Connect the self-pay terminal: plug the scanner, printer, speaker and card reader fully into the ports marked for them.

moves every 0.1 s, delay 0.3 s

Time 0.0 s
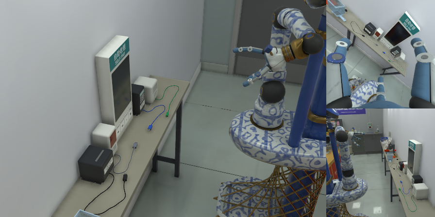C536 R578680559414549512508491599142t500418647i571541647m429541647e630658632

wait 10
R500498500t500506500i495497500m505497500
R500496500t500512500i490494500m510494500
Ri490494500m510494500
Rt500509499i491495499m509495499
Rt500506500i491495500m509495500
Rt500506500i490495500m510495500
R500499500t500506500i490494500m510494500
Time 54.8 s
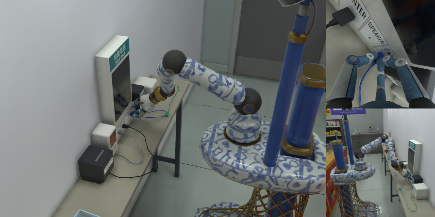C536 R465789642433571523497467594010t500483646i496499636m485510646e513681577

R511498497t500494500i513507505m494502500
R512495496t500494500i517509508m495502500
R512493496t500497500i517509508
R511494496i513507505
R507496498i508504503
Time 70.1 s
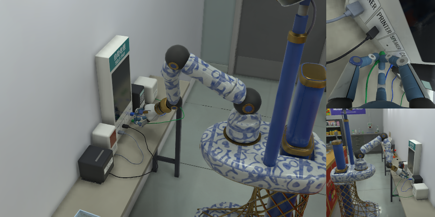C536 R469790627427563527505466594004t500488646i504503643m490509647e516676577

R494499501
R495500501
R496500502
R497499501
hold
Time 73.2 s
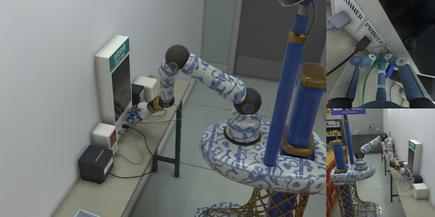C536 R461790630428563527508468594003t500489646i502502641m490509646e515677578

Rt500511495i496497498m513488492
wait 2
R496500501
R495499502
R495502502t500510495i498498498m512489492
R496505502
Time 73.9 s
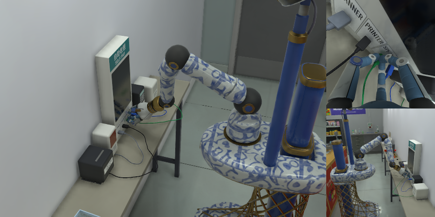C536 R461789630428564527508468594002t500489646i502502641m490509647e516676578

R496503501t500509495i499499499m511489493
R496500501
R496502502t500510495i497497499m512488492
R497505502t500511494i496497498m513488491
R497504501t500512494i495497497m514488491
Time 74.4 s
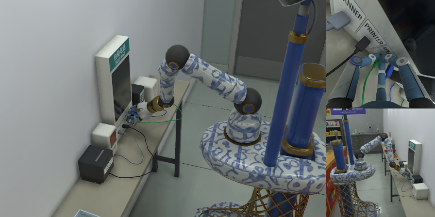C536 R460789630428564527508468594002t500489646i502502641m490509646e516676578

R496502501
Ri494497497
hold
hold
R496501502
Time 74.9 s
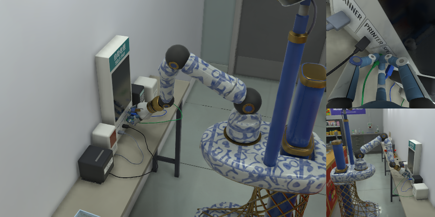C536 R461789630428564527508468594002t500489646i502501641m490509646e516677578

R495500502
R495503502
R495505502
R495503502
R495501502t500511495i495498498m513489492e499502498
R495503502i496498498m514489491e497504498
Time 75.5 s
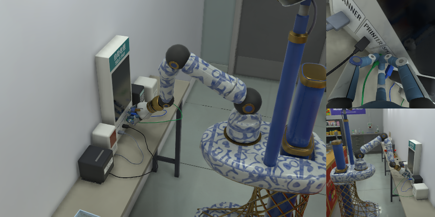C536 R460789630428563527508468594002t500489646i502501641m490509646e516677578

R495505502e496506500
Re497505501
R495503502
hold
hold
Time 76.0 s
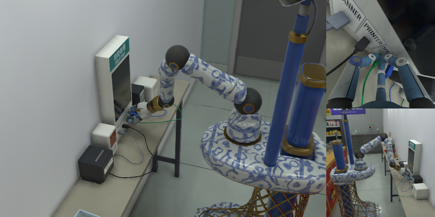C536 R460789630428563527508468594002t500489646i502501641m490509646e515677578

hold
R496502502t500506497i498499499m507494496
R497501501t500500501i499500500m501500500
R498501501t500499500i501501500m499500500
R501500500t500498500i502501500m499500500
R505500499t500498499i503501500m498500499
R508499498t500497499i503502500m497501499
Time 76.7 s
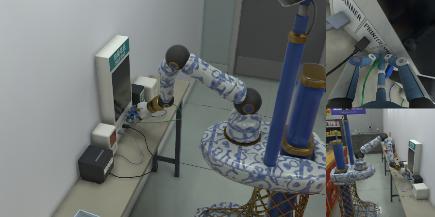C536 R460789630428564527508468595003t500488647i502501641m489510647e516677578

R510497497t500493500i509505503m493502500
R512495496i511506504m494501500
R513494496i511506505
R511494497i508504503m498499500
R507495498i505503502
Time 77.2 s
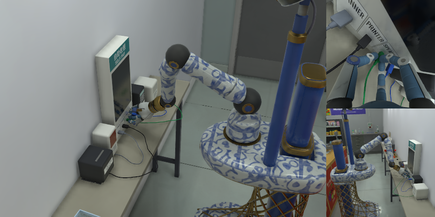C536 R464788629428564527508468594014t500482646i507505642m485511646e517675578

hold
R501499499
hold
R500500500
hold
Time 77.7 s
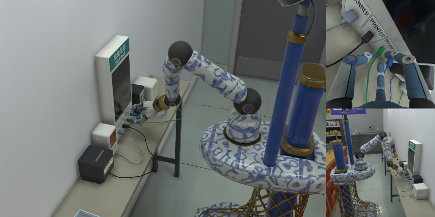C536 R468786628428563527508468594026t500479646i517510646m482511646e519672577

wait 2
R506492498t500494500i506503500m495503500e504493496
R512483496t500493500i507504500m494503500e511484495
R514474495e519475495
R513468497e526470496
R509465497e530469496
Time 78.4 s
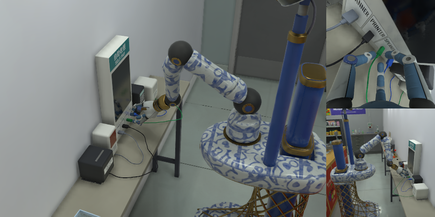C536 R469784627428564527508468594030t500477646i520511646m480512646e521669576

R506467498e531471496
R503474499499500500500e525479497
R502482500e518486498
R501490500e510492499
R501495500e505496500
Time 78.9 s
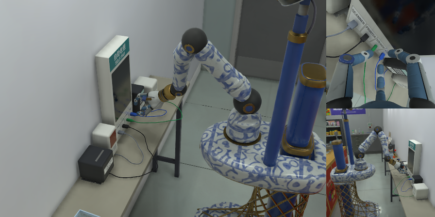C536 R474768625428563527508468594040t500472646i524514646m476514646e535654574

Re501499500
hold
hold
hold
hold
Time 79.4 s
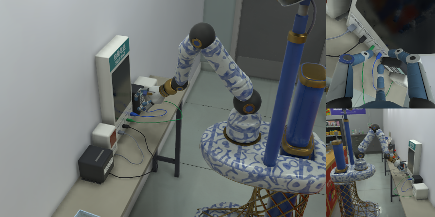C536 R475764626428564527508469595040t500472646i524514646m476514646e538652574

hold
hold
hold
hold
hold
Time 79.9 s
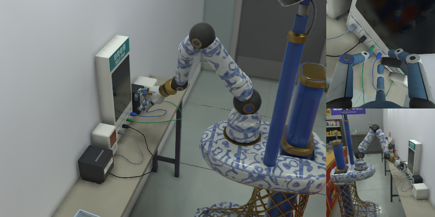C536 R475764626428564527508469595040t500472646i524514646m476514646e538652574

hold
hold
hold
hold
hold
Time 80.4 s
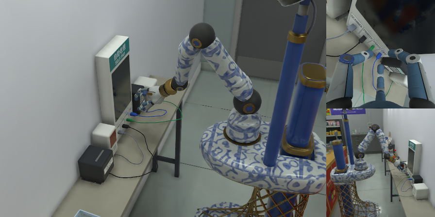C536 R475764626428564527508469595040t500472646i524514646m476514646e538652574

done
